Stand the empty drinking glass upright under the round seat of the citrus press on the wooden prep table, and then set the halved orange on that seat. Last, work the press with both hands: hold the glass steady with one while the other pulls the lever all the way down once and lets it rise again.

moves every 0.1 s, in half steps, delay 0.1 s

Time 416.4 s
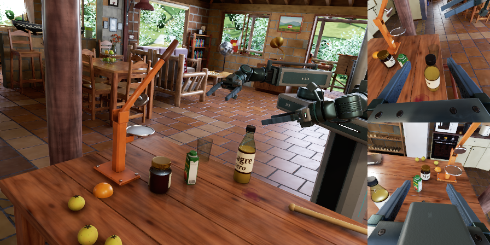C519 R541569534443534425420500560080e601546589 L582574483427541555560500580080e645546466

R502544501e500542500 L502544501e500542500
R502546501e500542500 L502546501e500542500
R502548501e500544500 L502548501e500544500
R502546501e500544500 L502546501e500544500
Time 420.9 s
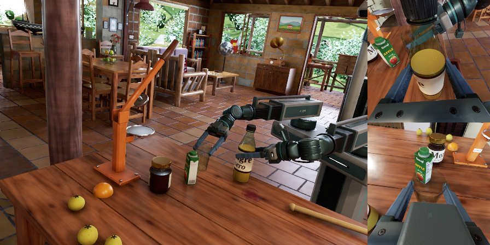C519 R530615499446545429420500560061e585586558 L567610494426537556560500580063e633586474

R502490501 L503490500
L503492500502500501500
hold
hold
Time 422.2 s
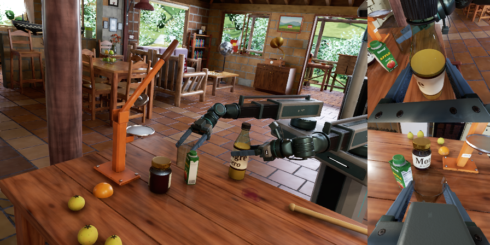C519 R508616501447546429420500560061e565587557 L563611499427539556560500580063e630587478

R430500506
R431500504
R429500503500502500500 L503500500
R429500500500502500500
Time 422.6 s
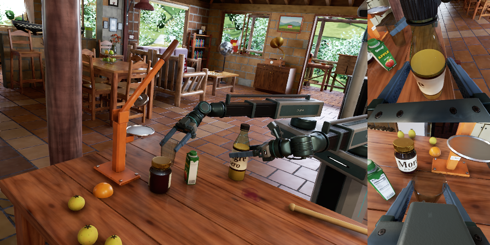C519 R492616501447547430420500560061e549586556 L563612499427541555560499580080e629586478

R430500496500500500500
R431500491500500500500 L507498498
R438498489 L523496485
R448496487500500500500 L541496470
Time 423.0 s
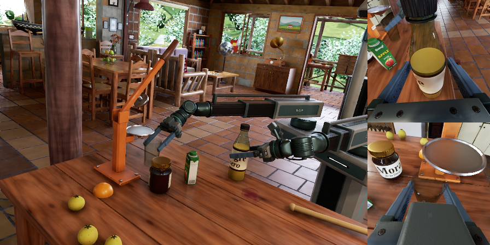C519 R477617500447548430420500560061e534587553 L565613497427541555560500580080e631587477

R458498488501500498500 L562496455
R467500490 L572496440
R475502492504500498500 L558498426498496499500
R481504494504500498500 L531504414498492496500
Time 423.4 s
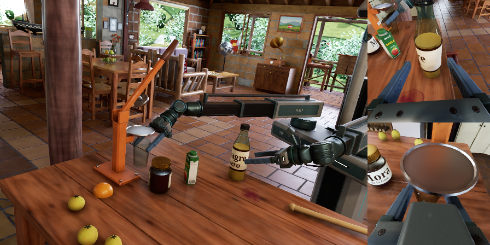C519 R469618497448550431420500560061e525587550 L578613484426541554559500581080e642587467

R490504497504500498500 L484510413498486493500
R497504500503500497500 L442516420498478490500
L420520427496474489500
L413520432495472488500
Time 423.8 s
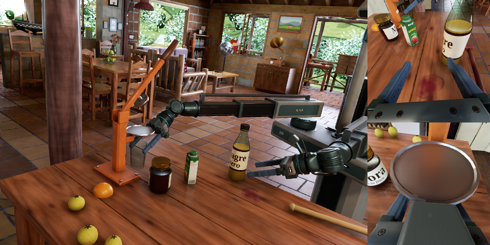C519 R467619497449552432420500560061e523587549 L568616466422547542547497588080e635587457

L411522435495472488500
L411520441496472489500
L410520442496472489500
L409520444495472488500
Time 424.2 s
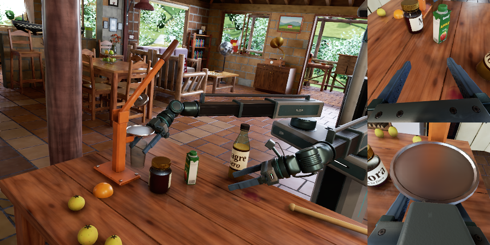C519 R467619497449552432420500560061e523587549 L548622452420555524527497596080e617587453

L408520448495474488500
L408518451498474487500
L407518455498476487500
L404518458496478486500
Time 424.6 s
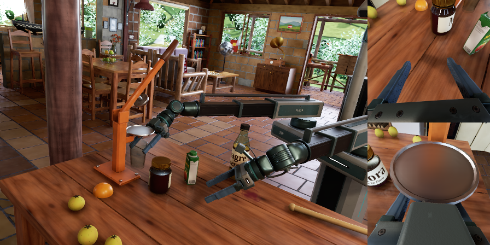C519 R467619497449552432420500560061e523587549 L527627441423563508508497600080e596587450

R500498500 L403518463496480486500
L402516470498482487500
L409514481499486489500
L417512487498490490500
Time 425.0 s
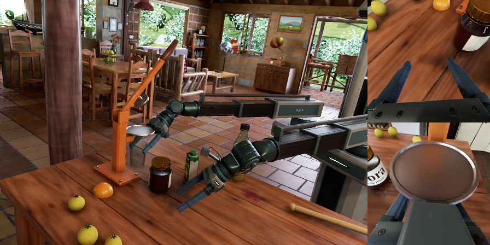C519 R467619497449552432420500560061e523587549 L505631434429571497494499600080e571587449

L431508494498494490500
L452506501500496494500
R503498500501500498500 L475500505500498497500
hold
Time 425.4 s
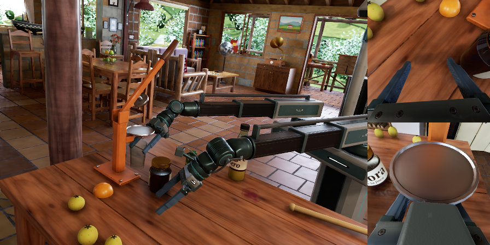C519 R467619497448552432420500560061e523587549 L494633434433574494491500600080e558587449

hold
hold
L500496500
L498496499
L500496497
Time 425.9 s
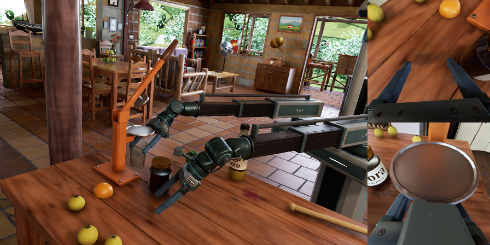C519 R467619497448552432420500560061e523587549 L494633434433574494491500600080e558587449

R502498501
hold
hold
R502500501501500498519 L499496510
L499496517
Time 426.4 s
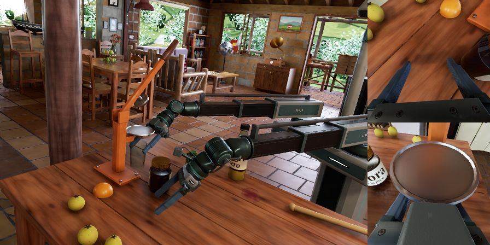C519 R467619497449552432420500560061e523587549 L494633434433574494491500600080e558587449

L498496521
L499498523
L498498524
R505494504 L499494526
